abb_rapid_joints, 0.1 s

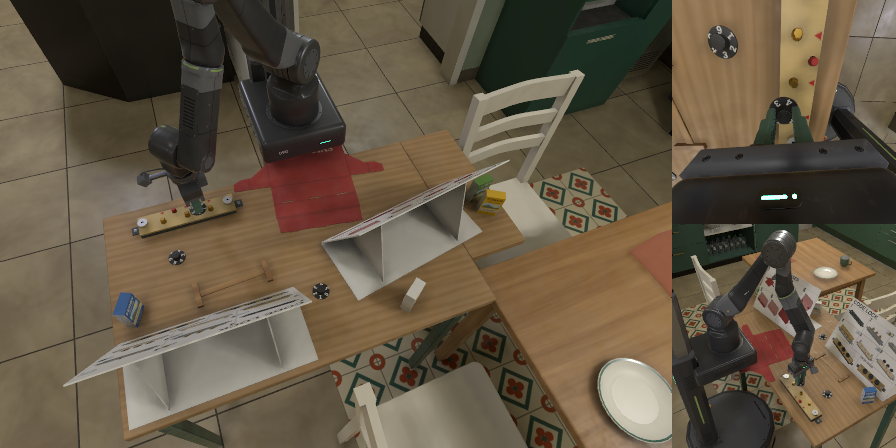R joints 49 46 107 -1 27 34, 268 -341 875, 0 0 -100, -99 -12 0, 21. Torso joints 528. Base. Camera 967 -253 1770, -49 23 -84, 36 93 4
MoveAbsJ [49.0,46.2,107.2,-0.6,26.5,34.4], vmax, fine, tool0;
g_MoveTo 21.4;
Set_torso [528.2];
Set_base [0.0,0.0,0.0];

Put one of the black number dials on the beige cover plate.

MoveAbsJ [48.1,46.4,111.8,-0.6,21.8,41.4], vmax, fine, tool0;
g_MoveTo 0.0;
